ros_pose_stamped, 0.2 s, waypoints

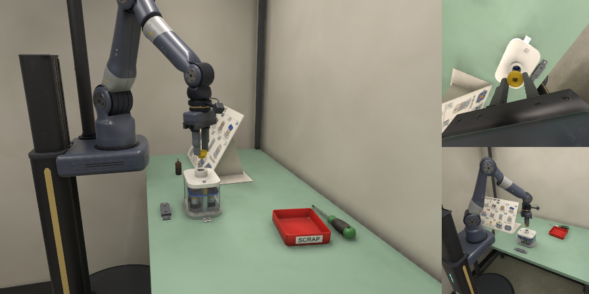R 331 -293 1014, 1 0 -100, -70 -71 -1, 33. Base. Camera 174 -1201 1276, 23 94 -27, 97 -23 0
pose: {position: {x: 0.3306, y: -0.2931, z: 1.0144}, orientation: {x: -0.925, y: 0.380, z: -0.004, w: 0.001}}
gripper: {position: 0.0328}
base: {forward: 0.0000, left: 0.0000, turn_left: 0.000}

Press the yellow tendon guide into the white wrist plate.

pose: {position: {x: 0.3274, y: -0.2937, z: 1.0151}, orientation: {x: -0.925, y: 0.380, z: -0.001, w: 0.000}}
gripper: {position: 0.0014}
base: {forward: 0.0000, left: 0.0001, turn_left: 0.000}
